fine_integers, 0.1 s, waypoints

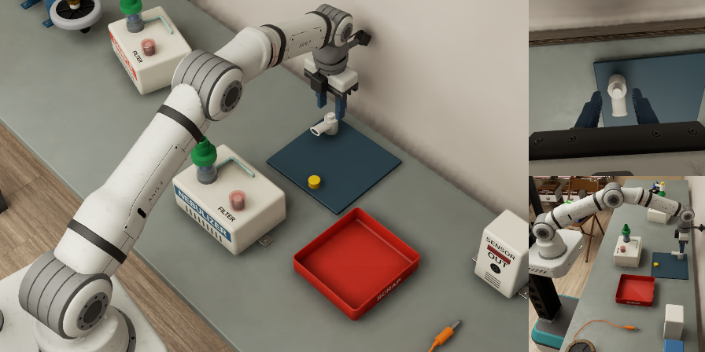R 751 220 897, 1 0 -100, 14 -99 0, 43. Base. Camera -69 -832 2229, 34 56 -76, 82 -57 -5
75080,21975,89731,31308,2259,84,4251,0,0,0

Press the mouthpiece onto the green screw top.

75072,21979,86338,31362,2166,-12,4251,-56,0,0
